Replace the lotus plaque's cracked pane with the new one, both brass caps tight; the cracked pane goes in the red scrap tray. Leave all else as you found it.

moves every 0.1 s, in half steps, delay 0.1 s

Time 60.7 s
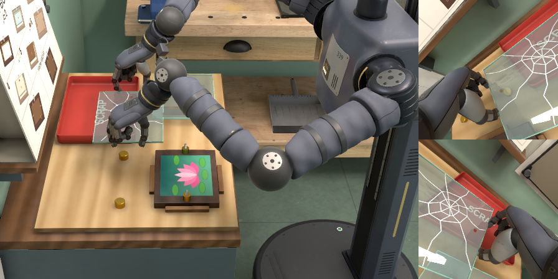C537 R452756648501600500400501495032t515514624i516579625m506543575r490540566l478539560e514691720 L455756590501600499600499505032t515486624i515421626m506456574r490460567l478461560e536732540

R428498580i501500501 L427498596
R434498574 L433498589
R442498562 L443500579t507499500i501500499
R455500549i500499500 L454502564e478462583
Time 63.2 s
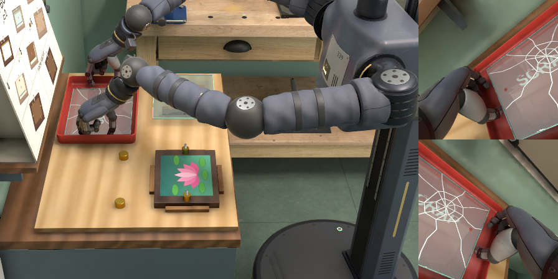C537 R433769673500600500400500495032t521515624i515579626m506543575r490540566l478539560e516701726 L436768609500600500600500505032t521485624i516420625m506456574r490460567l478461560e527721564

Rt495499500 Lt494501500
Rt495499500 L498500499
hold
Rt499500500 Lt499500500
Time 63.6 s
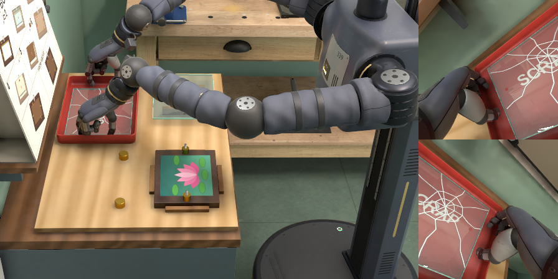C537 R433769673500600500400500495032t515514624i515579626m506543575r490540566l478539560e516701726 L436769609500600500600500506032t515486624i515420625m506456574r490460567l478461560e527721564

R500496500 L500496500
R500488500 L500488500
R500476500 L501476498
R502466501 L503466499
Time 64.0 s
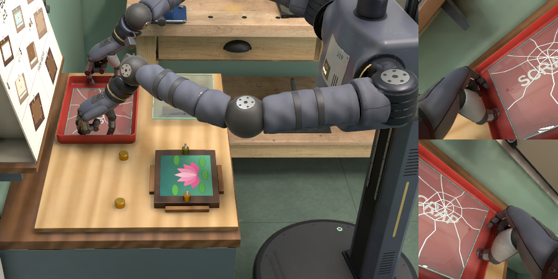C537 R433766673500600500400500495032t515514624i515579626m506543575r490540566l478539560e516700727 L436766609500600500600500506032t515486624i515420625m506456574r490460567l478461560e527720564

R504462500e505478503 L504464500
R510470503 L510470503
R521478506 L522478505
R545484518 L545484509
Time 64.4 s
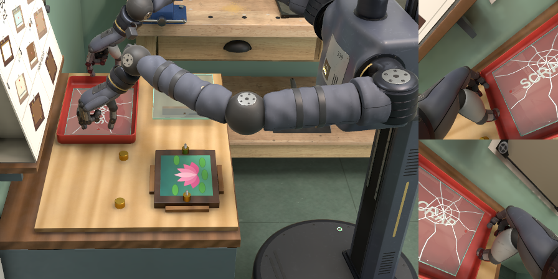C537 R435760673500600500400500495032t515514624i515579626m506543575r490540566l478539560e518696729 L438760610500600500600500506032t515486624i515420625m506456574r490460567l478461560e527717561

R569486523 L569486514e511498447
R588492529 L588492522e511496447
R598498527 L598496527
R600502528 L602502529
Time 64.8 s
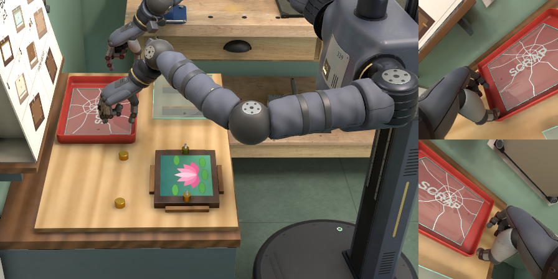C537 R452758679500600500400500495032t515514624i515579626m506543575r490540566l478539560e529697742 L456758614499600500600501506032t515486624i515420625m506456574r490460567l478461560e529717551

R600502528e564508559 L600502528
R602502529 L600504528
R600502528 L600502528
R598502527 L599502530
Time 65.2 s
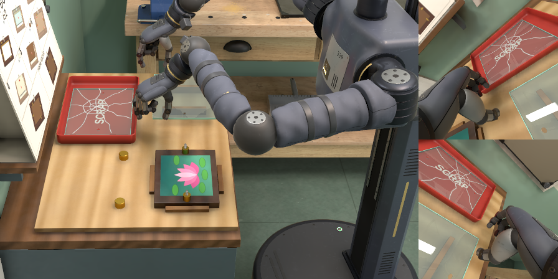C537 R471758684499600500400499495032t515514624i515579626m506543575r490540566l478539560e539699751 L474758619499600500600501506032t515486624i515420625m506456574r490460567l478461560e531718546

R588502524 L588502526
R565502517 L566502520e499500502
R541502512 L541502512501502498500
R518500505 L518500505
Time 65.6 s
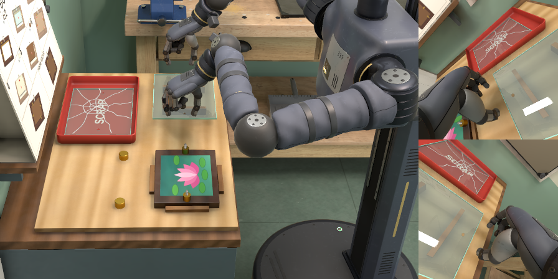C537 R488759689499600500400499495032t515514624i515579626m506543575r490540566l478539560e555706760 L491759624499600500600501505032t515486624i515420625m506456574r490460567l478461560e531720546

hold
hold
hold
R501514498 L502514501
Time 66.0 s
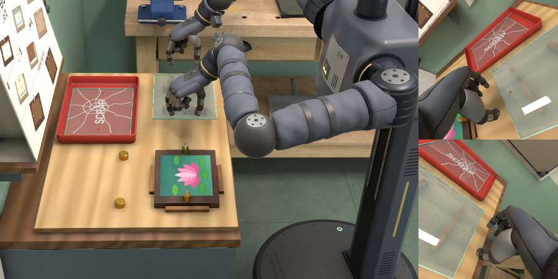C537 R489759689500600500400500495032t515514624i515579626m506543575r490540566l478539560e555706760 L492759624500600500600500505032t515486624i515420625m506456574r490460567l478461560e531720546

R502528496 L502528501
R502534496 L499534502
R501528494 L498528504
R501520489 L500520509
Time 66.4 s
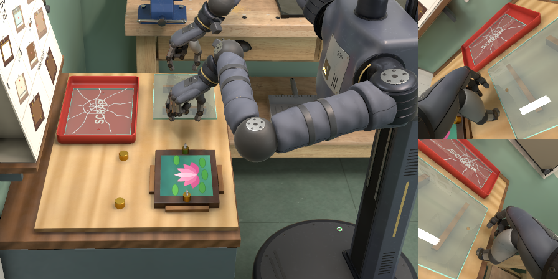C537 R489765688500600500400500495032t515514624i515579626m506543575r490540566l478539560e554706760 L492765625500600500600500505032t515486624i515420625m506456574r490460567l478461560e532723546

R501510485 L500510513
R501504485 L501504516
R501502485 L501502516
L499500511
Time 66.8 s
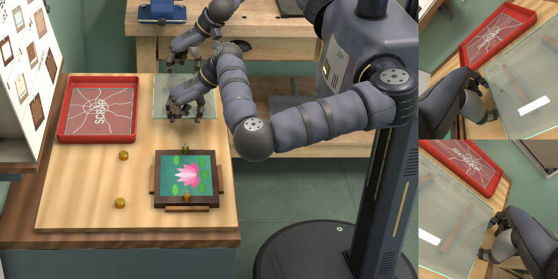C537 R489766686500600500400500495032t513514624i515579626m506543575r490540566l478539560e551706758 L492766627500600500600500505032t513486624i514420625m506456574r490460567l478461560e531724549

Lt502500500
Rt503500500i501500500 Lt504500500i502501501
hold
R501498494t504500501 L502498505t505500500
R501492494i502500500 L502494505i502501500
R501486494 L502488505t506500500i503502500
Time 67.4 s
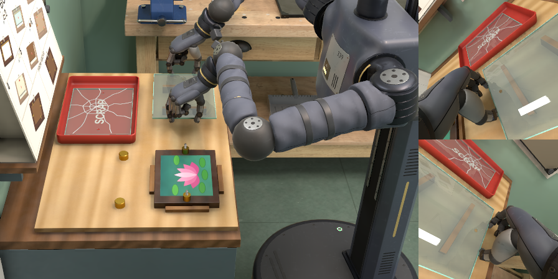C537 R489766685500600500400500495032t513514624i514579625m506543575r490540566l478539560e550705758 L492766628500600500600500505032t513486624i514420626m506456574r490460567l478461560e531724549

R500480496t505500500 L502480505
R503476495i502500500 L502474505t506500501
R504474488t506499500 L502474501
R502476479t506499500i502500500 L504474493t506500501
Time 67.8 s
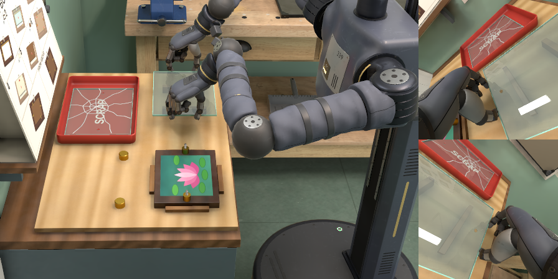C537 R489763685500600500400500496032t513515625i514580625m506543575r490540566l478539560e551705758 L492763627500600500600500505033t514486624i515421626m506456574r490460567l478461560e531722549

R501470462t507499500e469472482 L504470475e504476475
R502464443 L504466457t506499500e513476457
R505470420i502500500 L505472433
R506482400t507500500 L506482413
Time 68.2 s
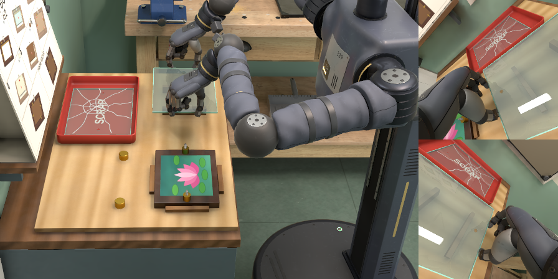C537 R489757678500600500400500495033t513514624i515579625m506543575r490540566l478539560e542698752 L492757620500600499600500505033t514486625i515421626m506456574r490460567l478461560e534719539

R506492386i502500500 L506490400t507499500
R506494382t507500499e407456400 L506496395
R507496380e414460390 L508498394i502500500
R507496380t507500500e424466384 L508498394
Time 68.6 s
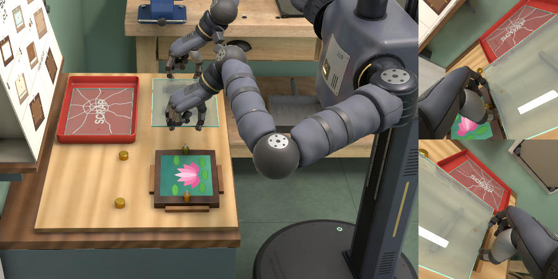C537 R490756656500600501400500495032t514514624i515579625m506543575r490540566l478539560e523690733 L493756597500600500600500505032t514486625i515421626m506456574r490460567l478461560e546719520

R507496380t508500501e433478379 L507496396
R507496380e444484380 L507496396t507499500i501501500
R507496380 L507498396t507499499
R508498381 L507498396
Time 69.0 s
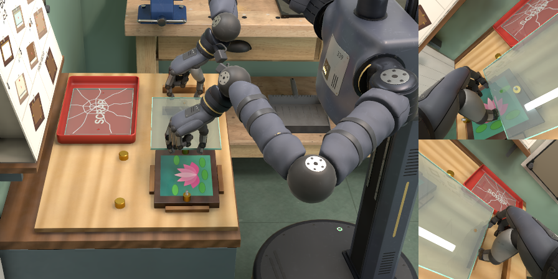C537 R491756632500600501400500495032t514514624i515579625m506543575r490540566l478539560e511686709 L494756574500600500600500505032t514486625i515420625m506456574r490460567l478461560e563719505

R507498383i502500501 L507498398e582490454
R507500389 L506502404e575490462
R506506404t508500500 L506508420e564492472
R506512422 L504512439
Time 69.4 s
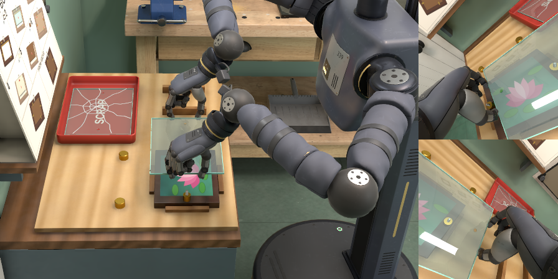C537 R493756610500600501400500495032t515514624i516580626m506543575r490540566l478539560e507687687 L495756551500600500600500505032t515486624i515420625m506456574r490460567l478461560e580717497

R503510445i501500500 L502510461
R504508466 L503508481t508499501
R502502483 L503504499
L501500507
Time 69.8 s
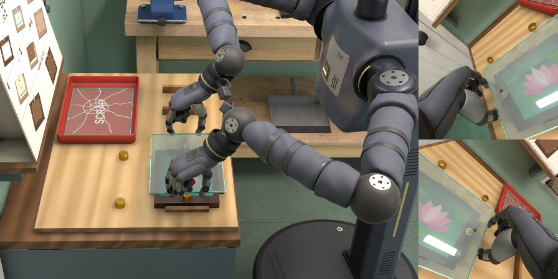C537 R493759601500600501400500495032t515514624i516579626m506543575r490540566l478539560e507689680 L496759543500600500600500505032t515486624i515421625m506456574r490460567l478461560e585718495

hold
Ri500500499
R502498492
R500498491 L500500509
R500500491 L498502508
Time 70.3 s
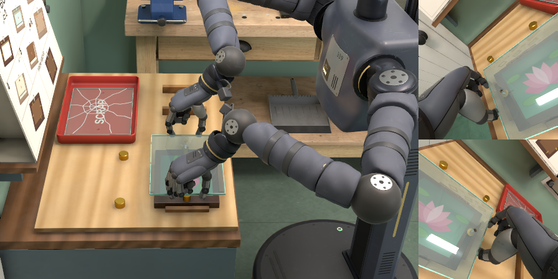C537 R493759601500600501400500495032t515514624i515579625m506543575r490540566l478539560e507689679 L496759542500600500600500505032t515486624i515421625m506456574r490460567l478461560e585718495

R499504493 L498506508
R501508494 L500508509i501502500
R501512494i501500501 L500512509t508499500
R501514494t508501500 L500514509
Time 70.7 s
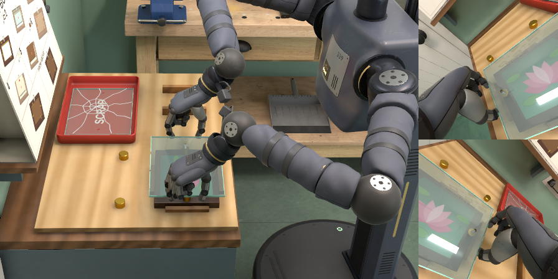C537 R493761601500600500400500495033t515514624i515579625m506543575r490540566l478539560e506690679 L495761542500600500600500505032t515486625i515421625m506456574r490460567l478461560e585718495

R501512494 L500514509
R501508494 L500510509
L502504510
L502500510
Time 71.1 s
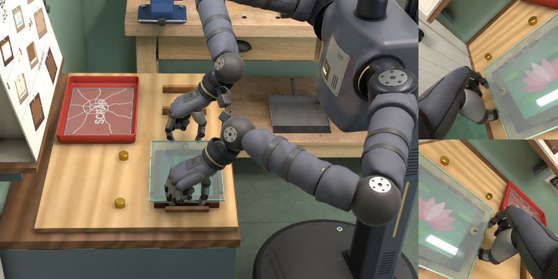C537 R493764601500600501400500495032t515514624i515579626m506543575r490540566l478539560e506691679 L495764542500600500600500505032t515486625i515421625m506456574r490460567l478461560e585719495

R501498494 Li501501500
hold
R501498494
R502498501i501501500 L499500502
R500498509 L501500494
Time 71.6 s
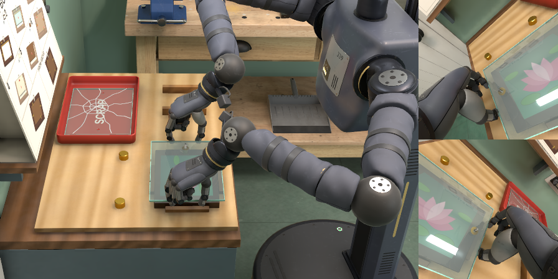C537 R493764601500600500400500495032t516514624i515579626m506543575r490540566l478539560e506691679 L495764542500600500600500505032t516486625i515421625m506456574r490460567l478461560e585719495

R500498513500502500500 L502498487
R499496515 L503496486500500500500i499500500
R498486513t501501501i499499500 L501486489i499499500
R498474508t496500501 L498474495t497500500
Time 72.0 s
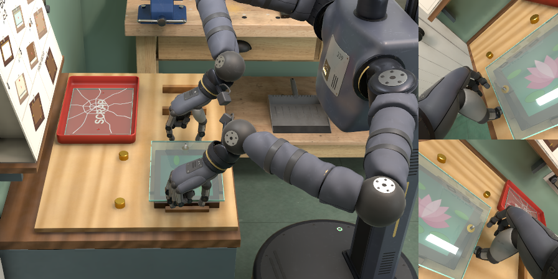C537 R493763604500600500400500495032t522515625i516580626m506543575r490540566l478539560e506691682 L496763539500600500600500504031t522485625i515422625m506456574r490460567l478461560e587719494

R491472500t493500500 L491472500t494501500
R480476495500498500500t494504500i500496500 L480478504500502500500t494496500i500504500
R459482488500488500500t497505499i500495500 L458482508500510500500t496495500i500505500
R437486482500478500500t499505500i500494500 L436484515500516500500i500505500
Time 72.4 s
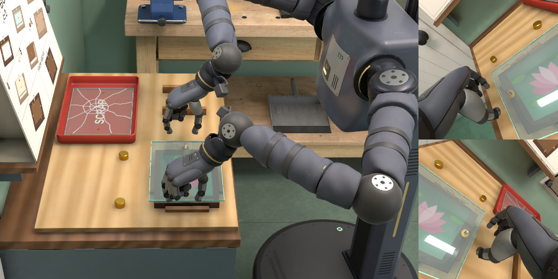C537 R489757603500600500400500492028t515517625i515576626m506543575r490540566l478539560e507689683 L491758540500600500600500502027t516482625i515424625m506456574r490460567l478461560e583718496

R421494478500472500500t500503499i500496499 L421492519500522500500t499499500i500501500
R416500476498466499500t500508499i501491499m500500498r500500499l501500498 L415500522500526500500t500495499i501506499m500500499r500500499l501500499
R414504475497464501500t500502500i500497500m500500499r500501500l501500500 L413504521500528500500t500498500i500502500m499500500l501500500e430500537
R414504475499464502500t500507499i501492499m500500498r500500499l500500499 L414504519499528502500t500495499i500505499m500500499
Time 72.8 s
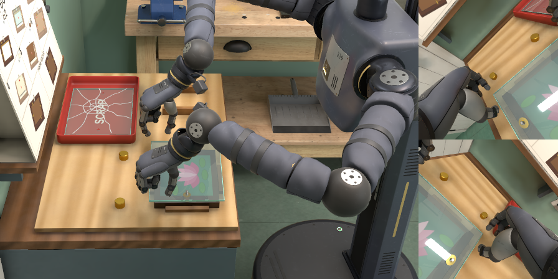C537 R471757597501600500405501469017t516524624i516569625m506543573r490540565l479539559e506692684 L474757544501600500599499483020t516478624i516429625m506457574r490460566l479461559e568719502

R420512476499472502500t499497500i499504500m500500501r500500501l500500501 L421510519499522502500t499501500i499499500m500500501
R430518478499480502500 L431520517499516502500
R450520484499488502500 L450520511m500500501
R470518489 L470516507
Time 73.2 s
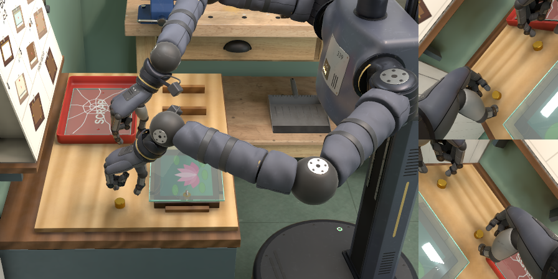C537 R456760593500600500411500454021t515522624i515572625m506543574r490540566l479539560e505698680 L459760548501600500596499471021t515479624i515428625m506457574r490460566l479461559e556720511

R489510495 L487508503
hold
hold
hold
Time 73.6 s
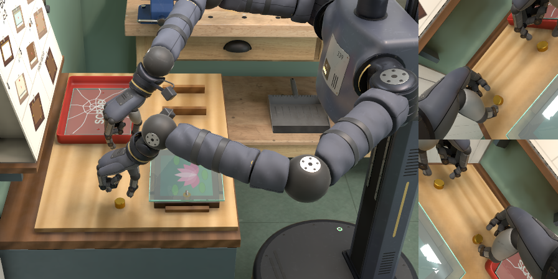C537 R455761592500600500411500454022t515521624i515573625m506543574r490540566l479539560e504699679 L457761548500600500596500471022t515479624i515428625m506457574r490460566l479461559e554721512

R500512500 L502512501
R501524498 L502524501
R501532498 L502532501
R500530500t500504500i500497500 L500530500t500496500i500503500
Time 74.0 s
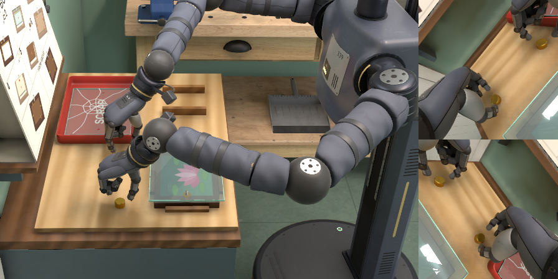C537 R455766592500600500411500454022t515521624i515573625m506543574r490540566l479539560e504702679 L457766548500600500596500471022t515479624i515428625m506457574r490460566l479461559e555723512

R500524500t500511500i500489500 L500524500t500489500i500511500
R500516500t500503500i500496500 L502516501t500494500i500506500
Rt501505499i501495499m500500499r500500499l500500499 Lt501495499i501504499m500500499l500500499
Rt501511497i502490497m500500497r500500497l500500497 L500502500t501490497i501510497m500500497r500500497l500500498
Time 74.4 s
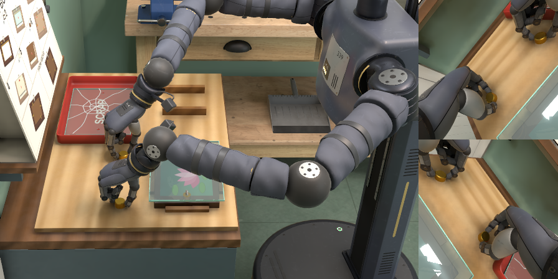C537 R455769592500600500411500454013t515527624i515566625m506543574r490540566l479539560e504704678 L458769548500600500596500471011t515472624i515434625m506457574r490460566l479461559e555725512

Rt502518495i503484495l501500497 Lt501483495i502516495l500500497
R500500500i502485496m500500497r500500497 Lm500500497r500500497
Rm500500497r500500497l501501497 Lt501485496i502513496m500500497r500500497l501500498
Rt501514496m500500497r500500497 Lm500500497r500500497l501499498
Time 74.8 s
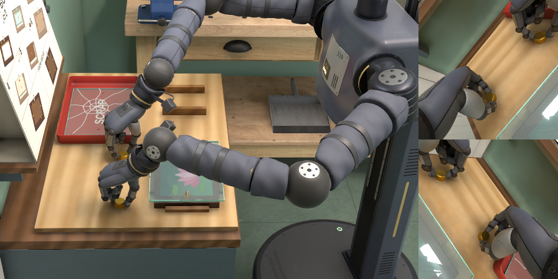C537 R455770592500600500411500454008t515531623i516564625m506544570r490540562l479539556e504704678 L457770548500600500596500471008t515469624i515437624m506456571r490460562l479461556e555725512

Rm500500497r500500497 Lm500500497r500500497l501499498
Rm500500497r500500497l500500498 Lm500500497r500500497l500500498
R502498501 L500498500m500500497l500500498
R502490501m500500497r500501497l500500498 L502490501m500500497r500499497l500500498
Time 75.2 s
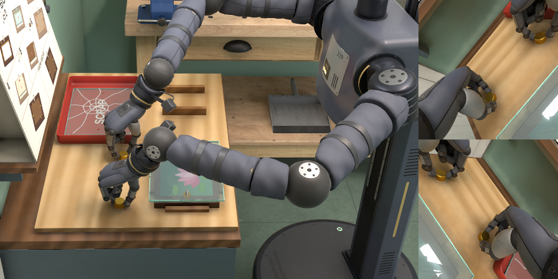C537 R455769592500600500411500454008t515530623i516563625m507544567r491540559l479540553e504704678 L457769548500600500596500471008t515469624i515437624m506456567r490460559l479460554e555725512

R504480500 L504478500
R512458499 L511458501m500499497l500499498
R526442502m500501498r499501499l500501499 L524442501e516468481
R552444504 L553444502r499499499
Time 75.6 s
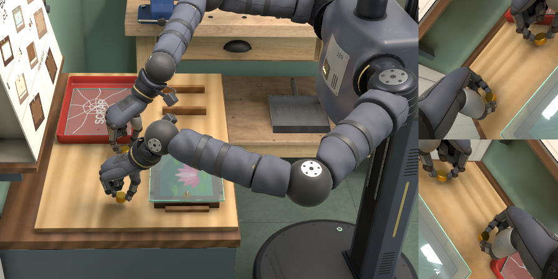C537 R457762592499600500411500454008t515530623i516563625m507544564r490541557l479540552e505699680 L460762548500600500596500471008t515469624i515437624m506455563r490459557l478459551e557721510

R579456504e507456521 L579456504
R595474503t502514496r500502499l500501499e508460520 L595476503
R599488503501500498500 L601488504r500498499l500499500
R601498504 L601498504
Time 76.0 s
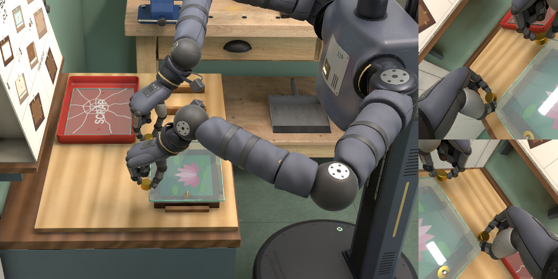C537 R476756593499600500411499454009t515530624i516563625m507545563r490543556l478542551e506691684 L478755549499600499596501472008t515469624i515437624m506455563r490458556l478459551e570718501

R595498503 L596500506
R575500502 L576500505
R551500501 L552500504
R524500501 L524502501
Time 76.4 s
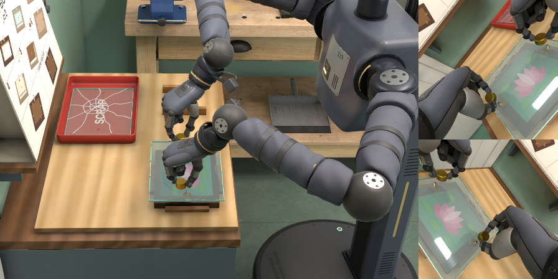C537 R492755594499600500411500454009t515530624i516563625m507545563r490543556l478542551e507689684 L495755550499600500596501472008t515469624i515437624m506455563r490457556l478458551e582717496

R506500501
hold
hold
R502504501 L502504501
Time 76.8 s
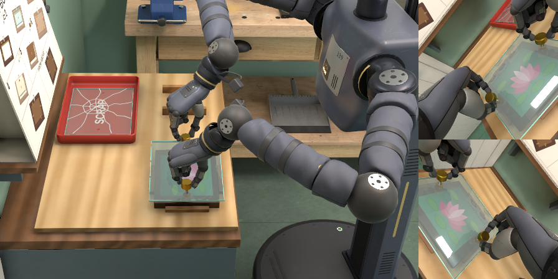C537 R493755594500600500411500454009t515530624i516563625m507545563r490543556l478542551e507688684 L495756550500600500596500472008t515469624i515437624m506455563r490457556l478458551e583718495

R501508503 L504508502
R499510502 L502512501
R500508500 L500512500
R500508500 L500510500
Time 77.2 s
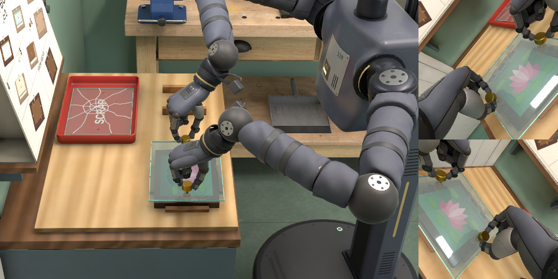C537 R493757594500600500411500454009t515530624i516563625m507545563r490543556l478542551e506689684 L496758550500600500596500471008t515469624i515437624m506455563r490457556l478458551e583718495

R500510500 L500510500
R500510500 L500510500
R502508501 L500510500
R502506501
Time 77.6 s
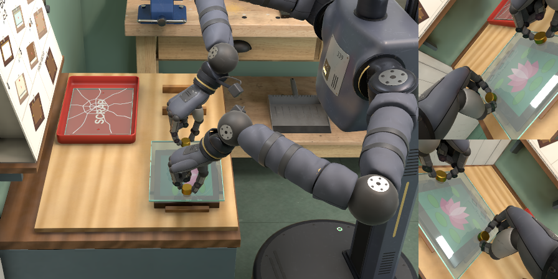C537 R493759594500600500411500454009t515530624i516564625m507545563r490543556l478542551e506690684 L496760550500600500596500471008t515469624i515436624m506455563r490457556l478458551e584719495

hold
hold
hold
R501500498500538500500t501516495i502484494 L500500500500538500500t502484495i502515495
R501500498500574500500i502483494 L500502500500574500500t503483494i503516495
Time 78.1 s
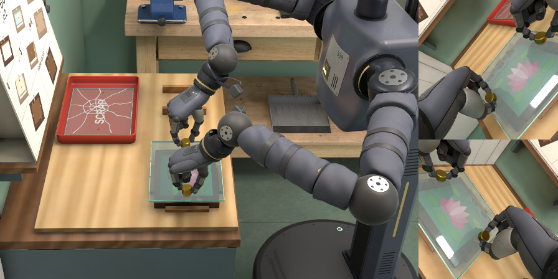C537 R493760594500600500407500463008t515531623i516564625m507545563r490543556l478542551e506690681 L496760550500600499592499462008t515469624i515436624m506455563r490457556l478458551e584719495

R499502497500590500500t502518495i503482494 L501502498502590501500t503482494i503517495
R498502499500594500500i503482494 L498500499500594500500t502482495
R498500499502598501500 L497502501500598500500e446508522
R499502497502608501500e510558413 L497502501500608500500
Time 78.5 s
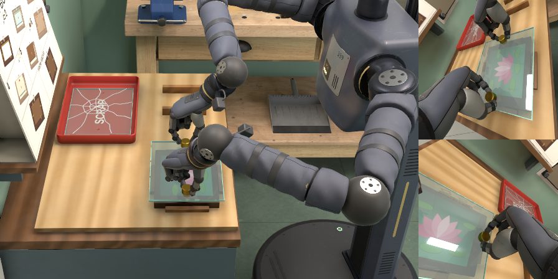C537 R494760594501600500404501529008t513530624i516563625m507545563r490543556l478542551e508692664 L496760550500600500548500412008t516469624i516437625m506455563r490457556l478458551e577721498

R499502497502614501500t504516495i502486495e510582422 L500502500500614500500t500485495i502514495
R497504501500586500500t502507498i501494498 L499502502500586500500t500494498i501506498
R497502501502542501500t500499500i501500500 L499502502500542500500t500501500i500499500
R497500501500478500500t501498500i500502500 L502500501498476499500t500501500i500498500
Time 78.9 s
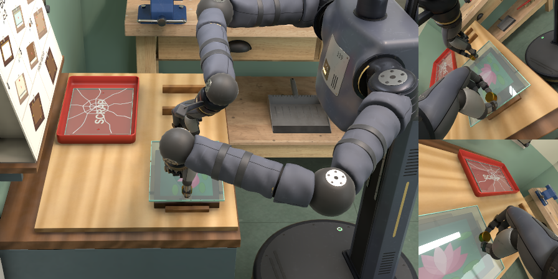C537 R493760594500600500437500578010t512529624i516563624m507545563r490543556l478542551e510703653 L495760550500600501491501400009t517470624i516437625m506455563r490457556l478458551e565722505

R498500499500418500500t501497500i500503500 L500500500498418499500t499502500i500496500
R499498502499394502500e481460578 L502500501500394500500i500497500
R503498504500396500500 L502498501500396500500
R501500503500402500500 L502498501499400502500t500502500m500500502r500501501l500501501
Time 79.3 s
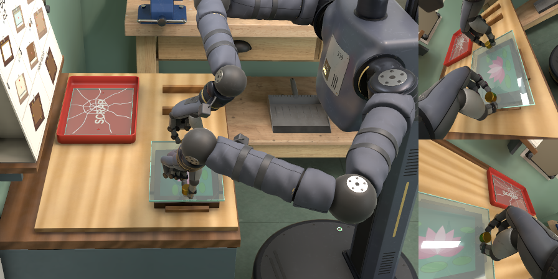C537 R493760593500600500403500523014t513526624i516566624m507545563r490543556l478542551e507696666 L496760550501600500554499416013t516472624i516433625m506455563r490457556l478458551e578721498

R499500502500406500500t501499500i500501500m500499504r500498504l500499503 L499500502499406502500m500501506r500501502l500500503e543478481
R499500502498410499500i500502501m500498507r500499504 L499498502502408501500t499502500i499499500r500502506l500501504
R500500500498408499500t502499501m500499508r500498507l501498506 L499498502502408501500t499502500m500500506r500501504l501502506e505504498
R500500500498404499500m500500506l500499503 L499500502500404500500m500500502r500503504e484540510
